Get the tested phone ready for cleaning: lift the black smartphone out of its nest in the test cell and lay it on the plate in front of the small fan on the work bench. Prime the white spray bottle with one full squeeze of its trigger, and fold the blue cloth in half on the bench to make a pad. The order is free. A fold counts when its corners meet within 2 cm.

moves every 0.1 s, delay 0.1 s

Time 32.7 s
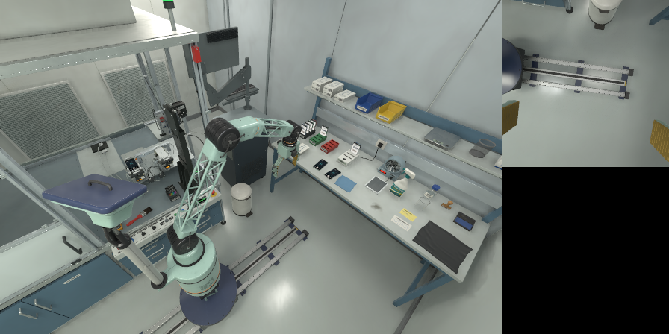C545 R560759504500600500578500563176e470636437

hold
R495501500
R488501500
R475502499
R461503499
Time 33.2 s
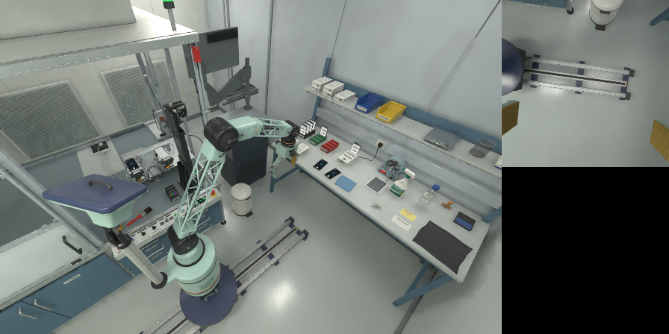C545 R554759503500600500578500563176e466634436

R451504498
R448504498
R447505497
R446505498
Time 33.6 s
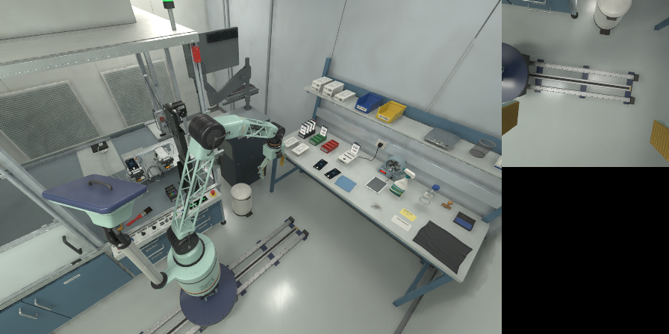C545 R531762502502600500578499562176e451627430

R446505498
R446505497
R447505497
R447505498
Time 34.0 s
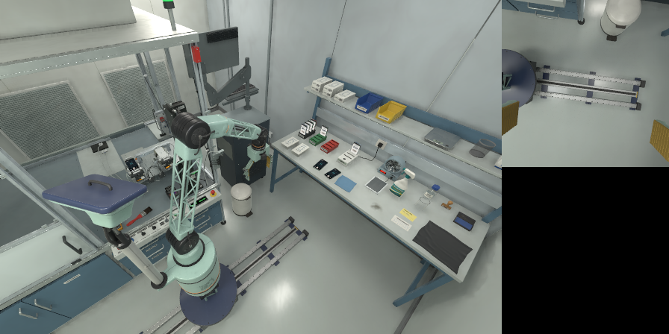C545 R508764501502600500578498562176e437622424

R447505499
R446505498
R446505498
R446505498
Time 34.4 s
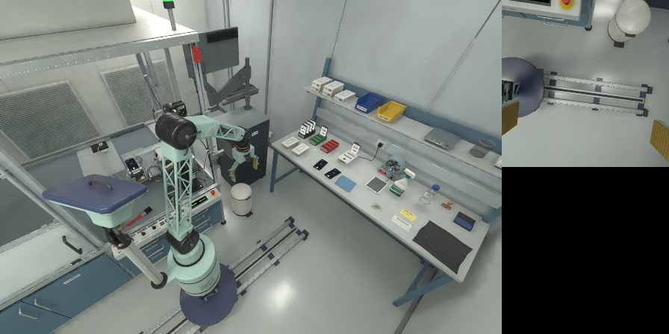C545 R484767500503600500578498562176e425619418

R447505498
R447505498
R446505498
R446506498
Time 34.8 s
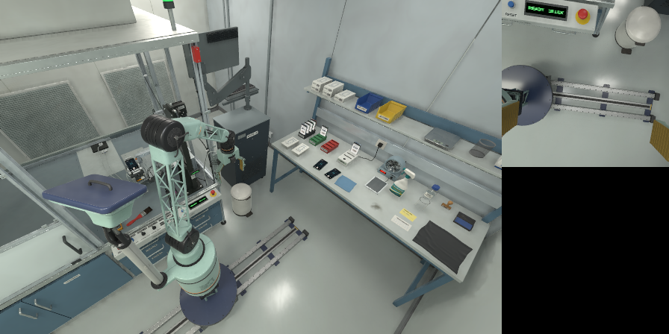C545 R460769498503600500578498562176e416617411

R446505498
R446505498
R446505498
R446505499
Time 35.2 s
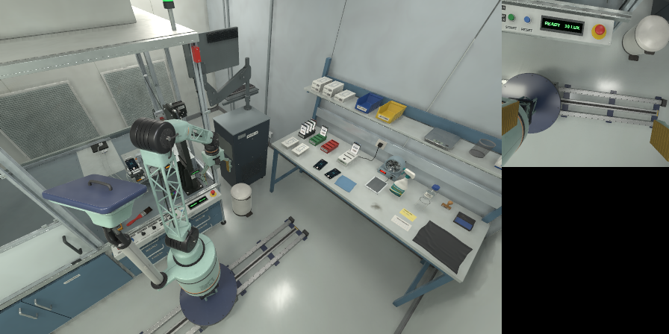C545 R436772497503600500578497562176e409616406

R446505498
R446505498
R446504497
R446504498
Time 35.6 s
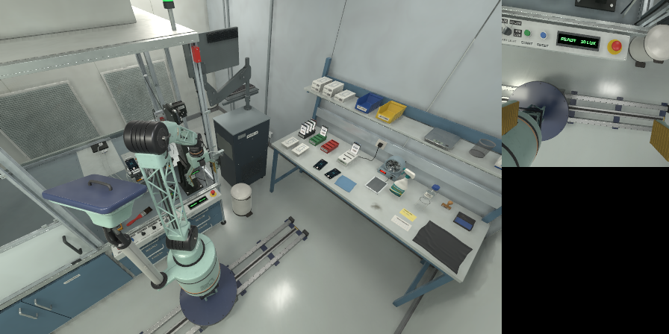C545 R413774496504600500578497562176e406616403

R446503498
R446503498
R446503497
R445503497
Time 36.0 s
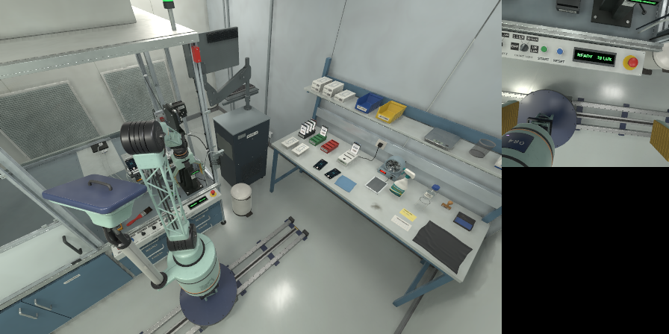C545 R389775494504600501578497562176e402616404

R445502497
R446502497
R446502498
R446502500
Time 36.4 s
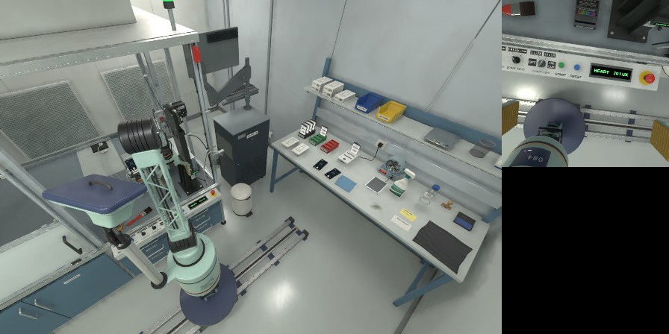C545 R365776492504600501578496562176e397616408

R448502504
R449501508499500504495
R450502513
R451502517499499504489
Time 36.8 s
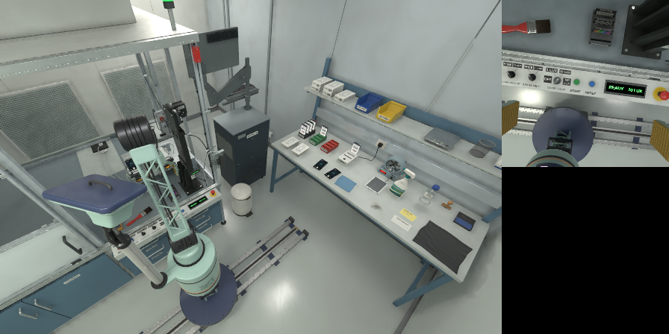C545 R343777495503600501578497562171e388618416

R453502522
R455501527500500503494
R455501531
R456502533500500503494
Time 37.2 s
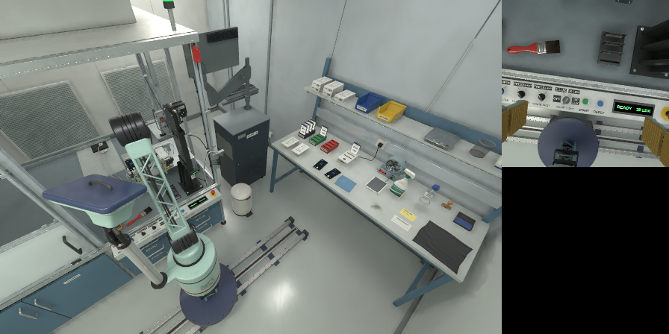C545 R323777505502600500578498563159e376622429

R457502535
R457502536501500502494
R457502536
R457502536501499502494
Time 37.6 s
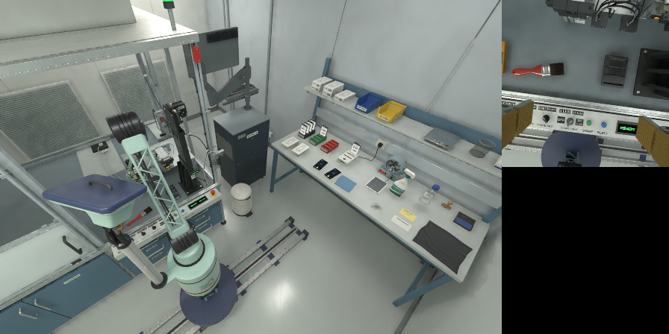C545 R304778520502600499578499563146e363630442

R458501536
R457502536502500502495
R457502535
R457502536502500502494
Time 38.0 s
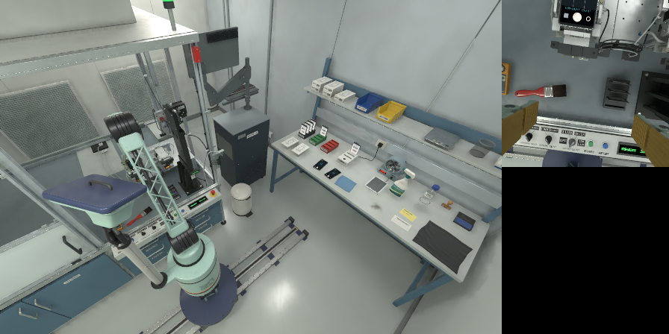C545 R288778533502600499578499563135e354637452

R457502537
R457502536502500502494
R457503535
R457502536501499502495
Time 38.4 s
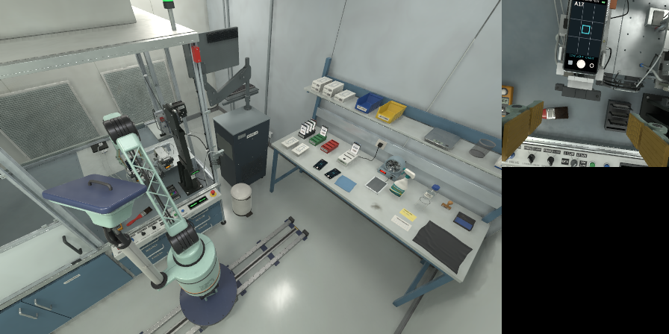C545 R269778548502600499578499563123e340649464

R459503535
R460503534502500502500
R467502527
R478502519
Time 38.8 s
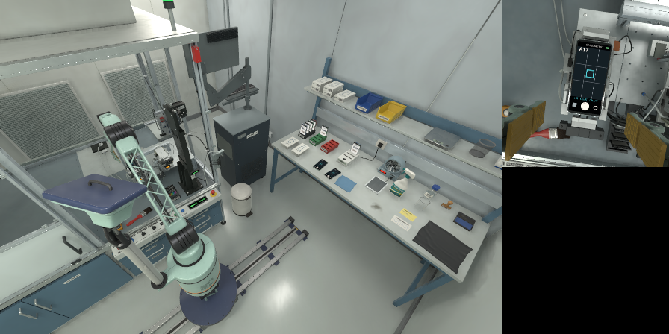C545 R249779563502600498577500563118e325668478

R489501511
R496500505501500502497
hold
R500500500501500501500
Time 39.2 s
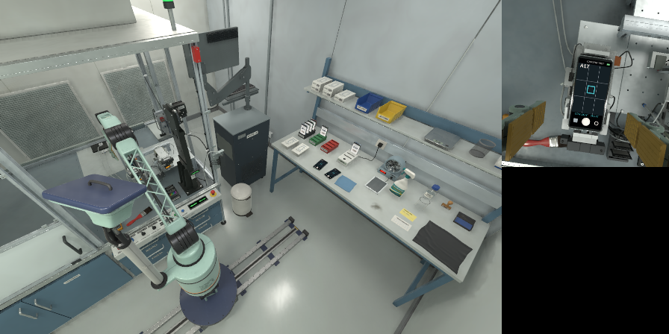C545 R247779566500600499577500563115e323671480

hold
hold
hold
R500505502
R499512503500500500493
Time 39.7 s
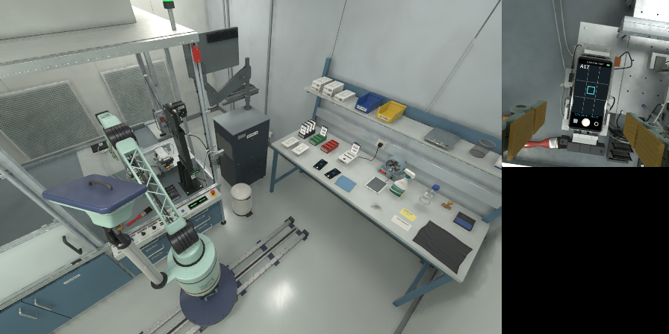C545 R247780566500600500577500563115e323670480

R499522505
R499530506500500500486
R499535508
R499535508
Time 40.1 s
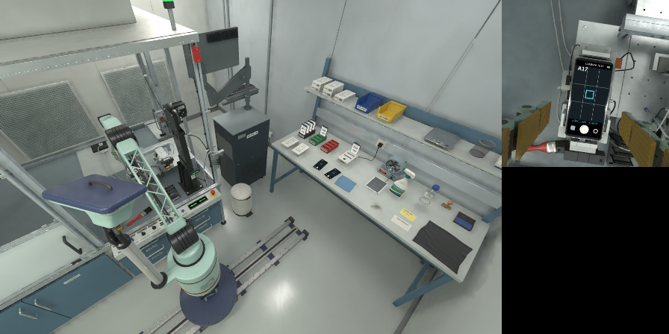C545 R246790568500600499577500563101e321676484

R500528505
R500523502
R500518501
R500515500
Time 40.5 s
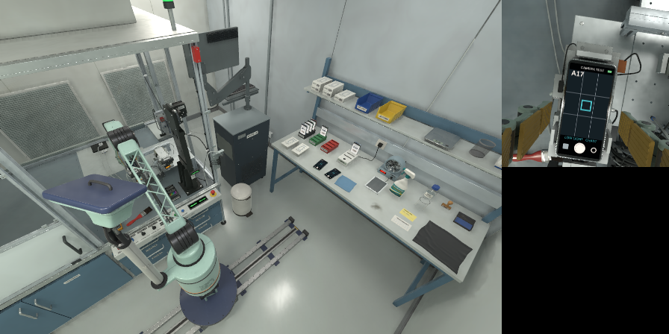C545 R246802570500600499577500563101e319680487

R500511500
R500506500
R500503500
hold
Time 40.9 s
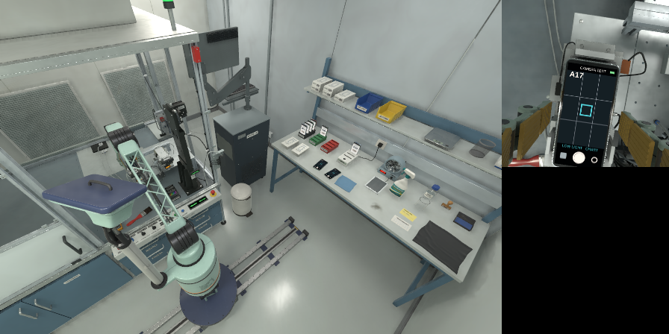C545 R246807570500600500577500563101e319681487

hold
R500500500500500500460
hold
hold
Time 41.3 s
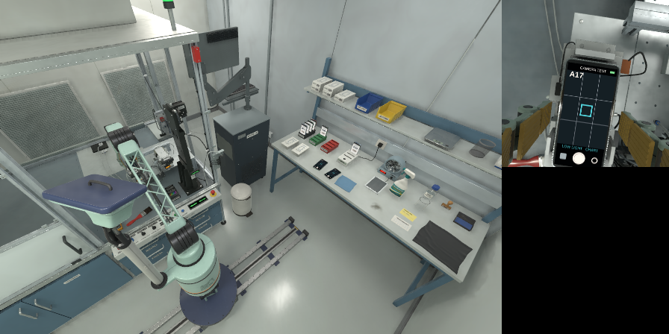C545 R246807570500600500577500563095e319681487

hold
hold
hold
hold
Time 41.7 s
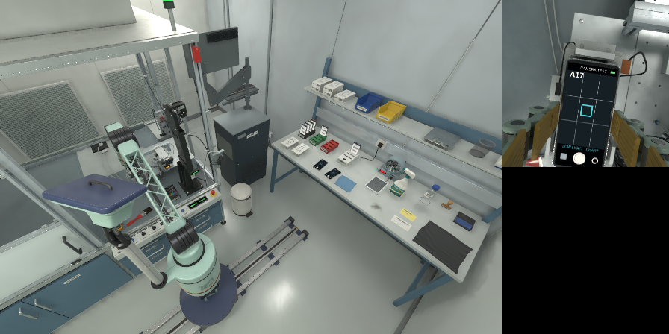C545 R246807570500600500577500563077e319681487

hold
R500496500
R500491500
R500482500
R500473500
R501462499
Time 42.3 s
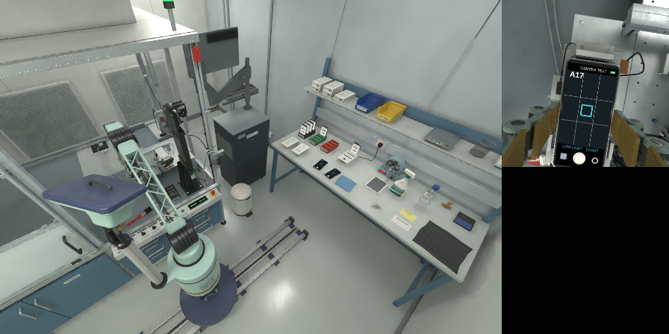C545 R246802570500600500577500563077e320678486

R504458496
R515467487
R526481478
R536490470
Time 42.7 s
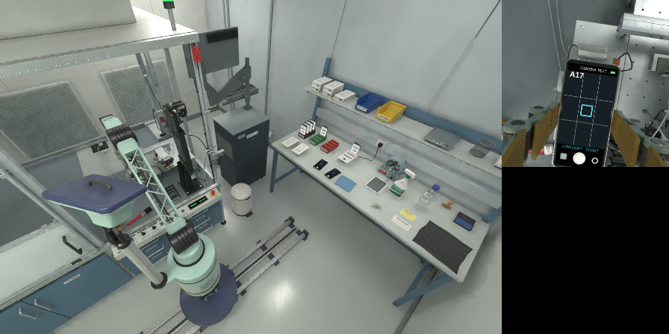C545 R250787566500600500577500563077e327667479

R540495466
R541498465
R541498465
R541498465498501498500
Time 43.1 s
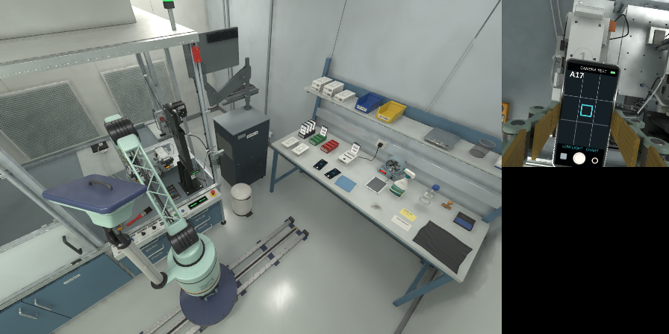C545 R268785552498600502577500563077e340650466

R541498464
R541498465
R541498465
R541498465
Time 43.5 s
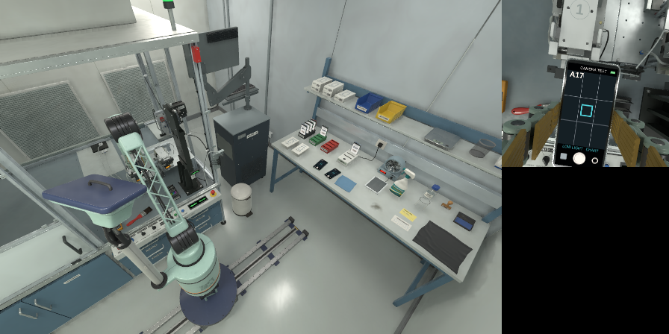C545 R286785536498600502578500563077e353638454

R541498465
R541498465
R541498465
R541498465
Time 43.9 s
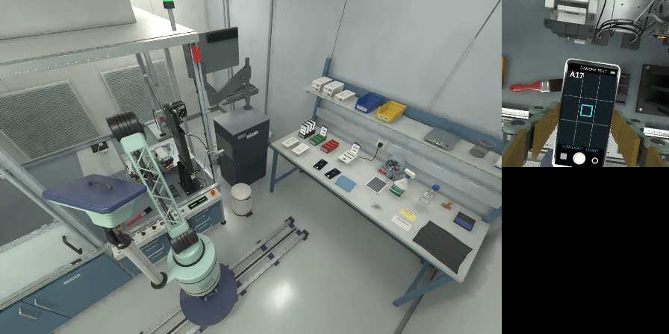C545 R305785521498600501578500563077e365629442

R541499466
R541499467
R542498469
R544498473498501498500
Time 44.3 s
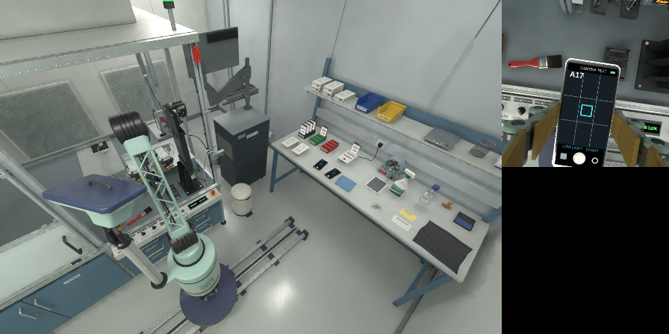C545 R323785506498600501578500563077e377622429

R546499477498502498500
R547499481498502498500
R548499485499503498500
R550499490499503497500
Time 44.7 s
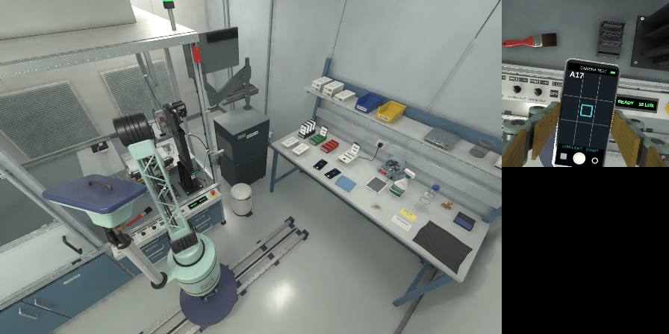C545 R344784496498600500579502561077e389619419

R551499494499504497500
R553499497499504497500
R555499499500504497500
R555499500500505496500
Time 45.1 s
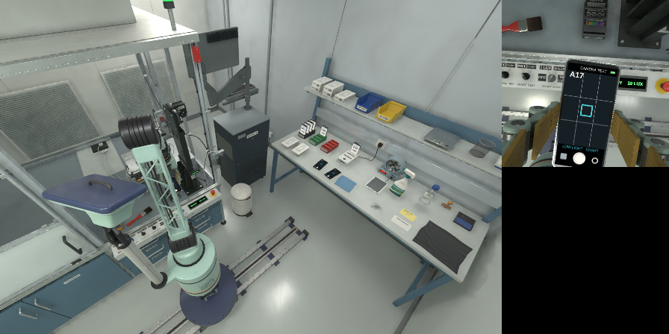C545 R367784493497600500583503556077e397617413

R554499500500505496500
R553499500500504496500
R553500500500504496500
R552499500500504496500
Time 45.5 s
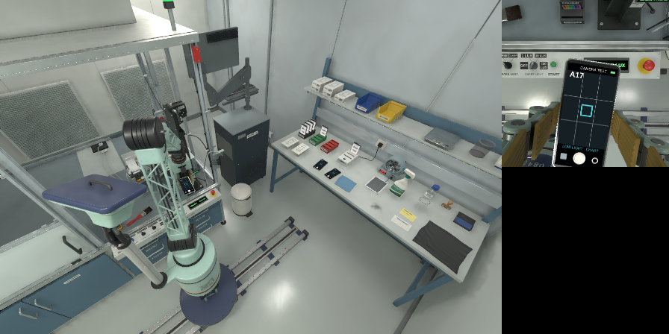C545 R390784493496600500586503550077e403616410

R549499500500504496500
R537499500499504495500
R524500501
R511500501
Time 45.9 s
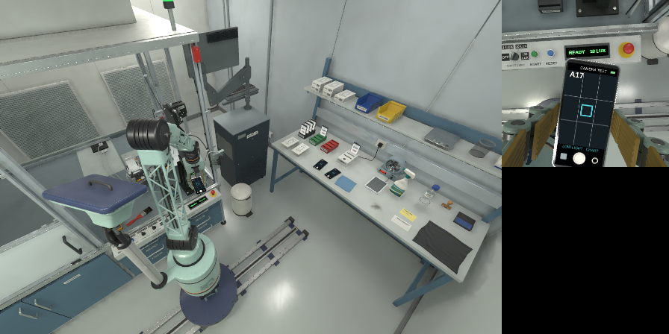C545 R409784493497600500589502545077e406616410

R504499501500500498500
R500499502
hold
hold
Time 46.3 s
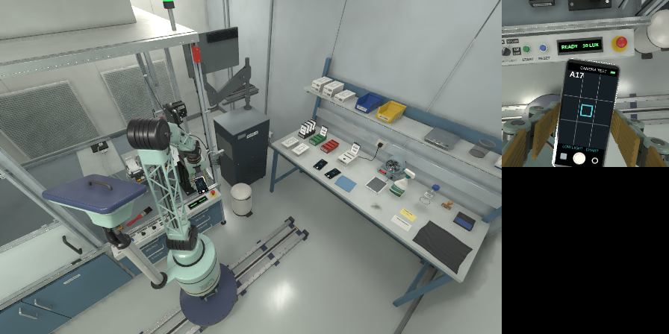C545 R411784493500600500589500545077e406616410

hold
B500499499
B500496496
B500492491
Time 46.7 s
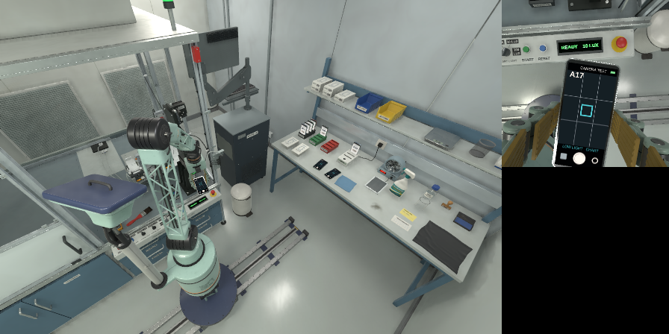C545 R411784494500600500589500545077e407616411

B500488486
B500483481
B501478477
B501474472
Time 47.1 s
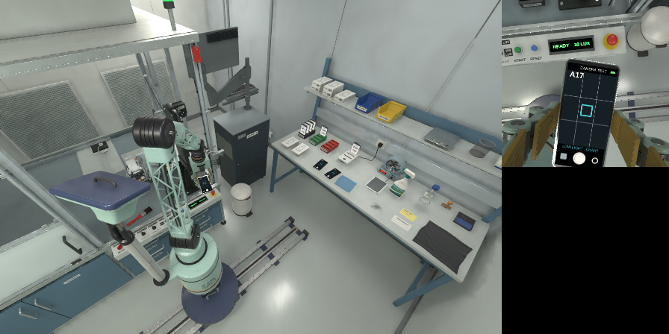C545 R421784497500600500591500540077e414616415

B501469467
B503465463
B505461459
B506456455
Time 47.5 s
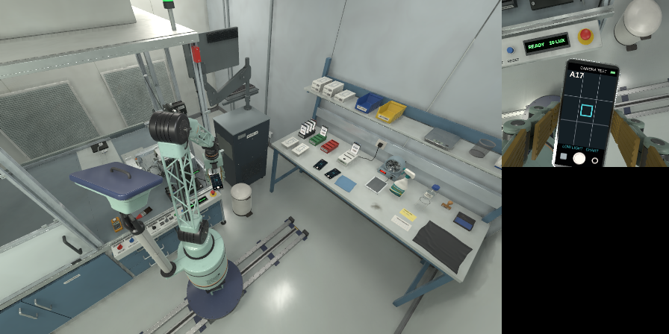C545 R444784505499600500595501531077e429616425

B508452452
B511448448
B514445446
B517442443
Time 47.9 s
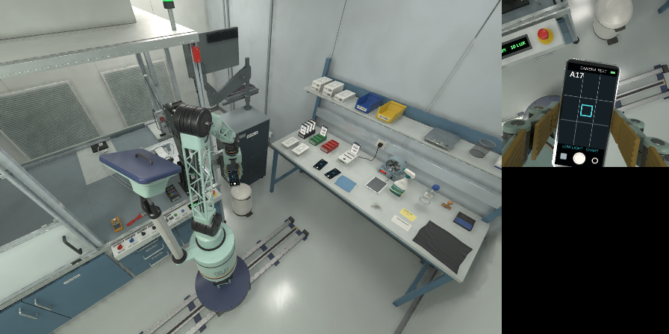C545 R473784514499600500598501518077e445616435

B521440441
B525438439
B528437438
B532437436
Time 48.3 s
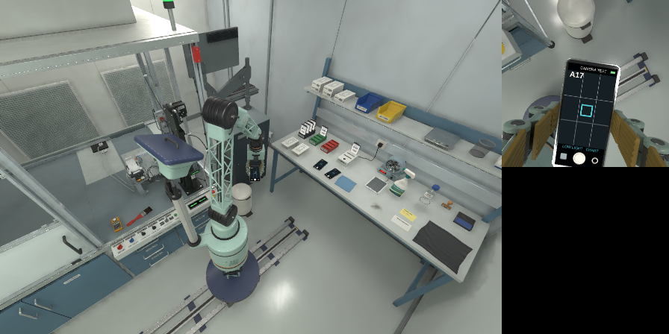C545 R513784524499600500600501500077e472616451

B535438435
B539439435
B543440435
B545443435
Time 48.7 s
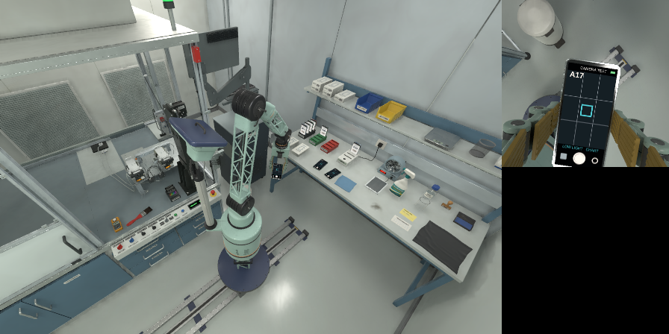C545 R562784532499600501597501477077e509616473

B547447436
B548450437
R500499500499500498500 B549453438
B549458440
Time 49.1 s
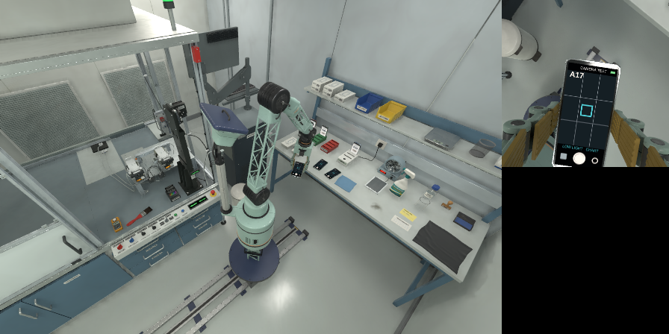C545 R602784536499600501591501459077e538616489

B548463443
B548467445
B546471448
B543475451
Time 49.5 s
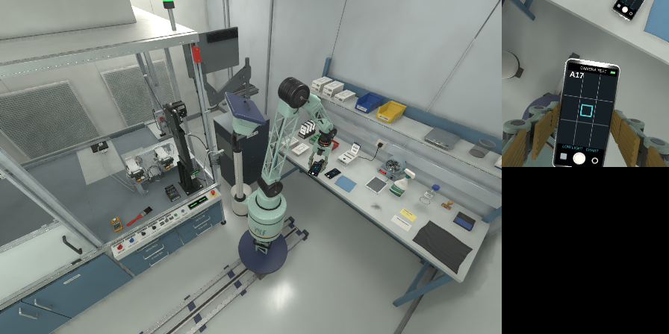C545 R634784537500600501583501443077e561616502

B540479454
B537482458
B534485462
B530488466
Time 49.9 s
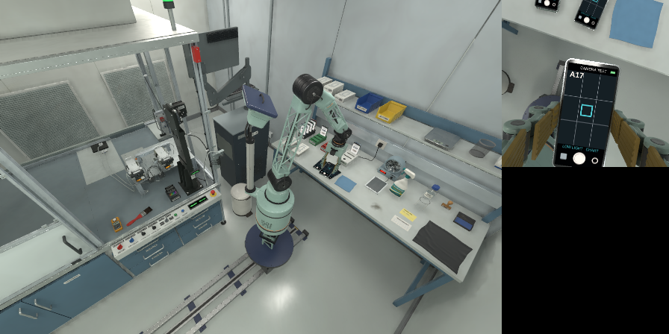C545 R655784535500600500574501433077e577616510

B526491470
B522493475
B517494480
B513496485
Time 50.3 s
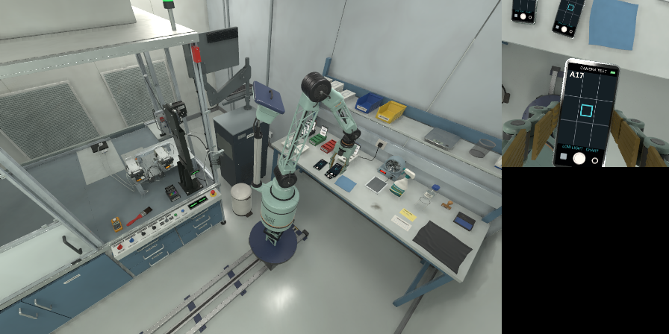C545 R667784533500600500568500427077e586616515

B509498490
B505499495
hold
hold
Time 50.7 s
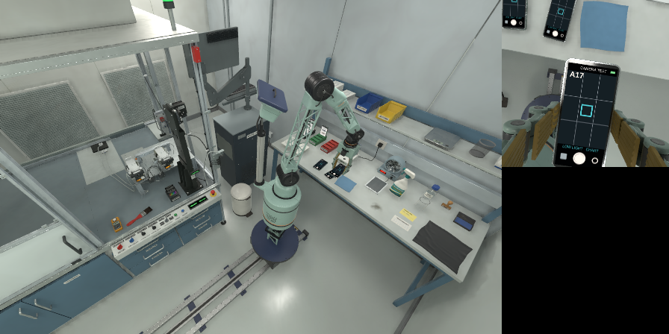C545 R670784532500600500566500425077e589616516

R506503501
R514507502
R526513504
R536519506
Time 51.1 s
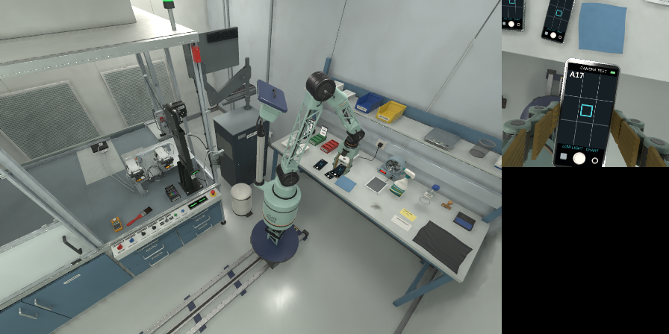C545 R675787533500600500566500425077e597618518

R542523507
R544524507500501499500
R545523507
R546523508
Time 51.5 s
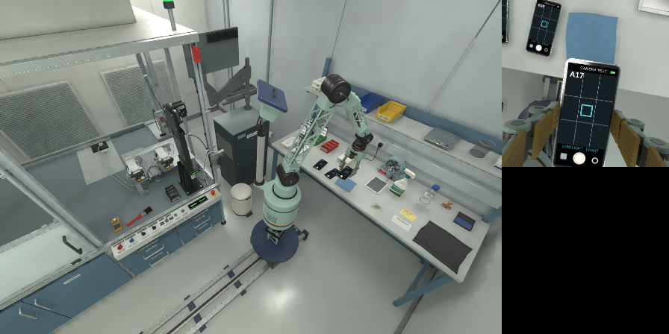C545 R693797536497600499565501424077e622625522

R545523508
R545524507501501497500
R546524507
R546524507
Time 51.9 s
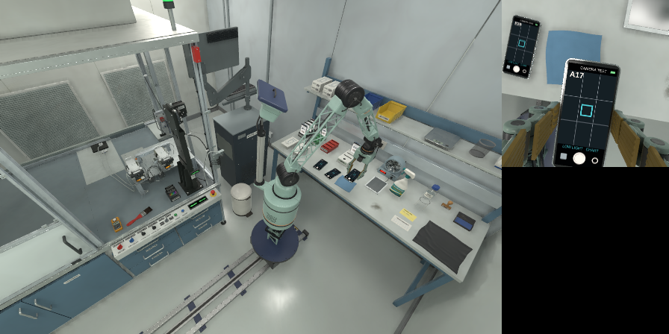C545 R713808540497600500565501424077e643634526

R545523507500501497500
R545523507
R545523507
R546524507
